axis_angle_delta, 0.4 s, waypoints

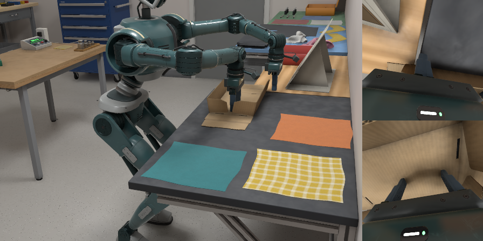R 430 -49 795, 0 0 -100, 4 -100 0, 90. L 547 189 805, 0 0 -100, 2 -100 0, 0. Base. Camera 809 -1572 1358, -35 86 -37, 93 36 -4

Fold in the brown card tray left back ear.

right position: 0.0 0.0 -0.6; rotation: 0.82 -0.13 0.55 0.2
left position: -3.4 1.4 0.0; rotation: 0.00 0.20 -0.98 0.5
base: 0.0 0.0 0.0
